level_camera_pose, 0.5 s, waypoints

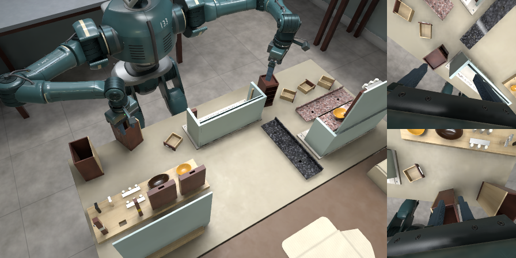R -247 850 627, 0 100 0, -66 0 -75, 32. L 329 779 872, -1 100 -1, -52 -1 -86, 110. Base. Camera 1039, 0 81 59, 100 0 0
R438713407500600500434500425032 L582695468499600499448499414110 B500500500

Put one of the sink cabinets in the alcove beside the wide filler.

B478502499
